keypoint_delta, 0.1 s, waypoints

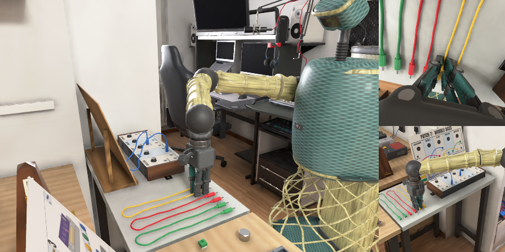R 29 453 745, 0 100 0, -49 0 87, 10. Base. Camera 471, 0 31 95, 100 1 0

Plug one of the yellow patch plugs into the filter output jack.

R500488501493500509503500492 B500500500
